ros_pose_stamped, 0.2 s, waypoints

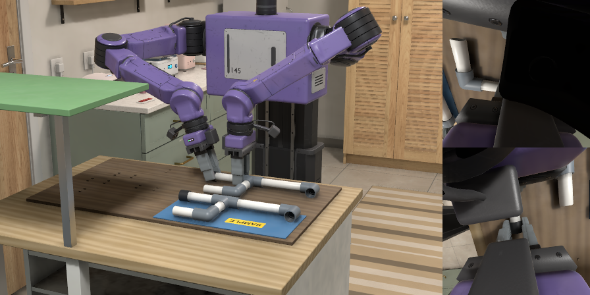R 420 21 29, -3 34 -94, 100 8 0, 27. L 413 101 26, 0 0 -100, -100 -8 0, 27. Base. Camera 1968 907 595, -84 -47 -27, -48 88 -1
right_pose: {position: {x: 0.4204, y: 0.0207, z: 0.0294}, orientation: {x: -0.668, y: -0.724, z: -0.115, w: 0.128}}
right_gripper: {position: 0.0266}
left_pose: {position: {x: 0.4133, y: 0.1013, z: 0.0262}, orientation: {x: -0.736, y: 0.677, z: 0.000, w: 0.000}}
left_gripper: {position: 0.0270}
base: {forward: 0.0000, left: 0.0000, turn_left: 0.000}

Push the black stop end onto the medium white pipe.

right_pose: {position: {x: 0.4197, y: 0.0222, z: 0.0294}, orientation: {x: -0.666, y: -0.725, z: -0.118, w: 0.132}}
right_gripper: {position: 0.0476}
left_pose: {position: {x: 0.4143, y: 0.0996, z: 0.0262}, orientation: {x: -0.736, y: 0.677, z: 0.000, w: 0.001}}
left_gripper: {position: 0.0460}
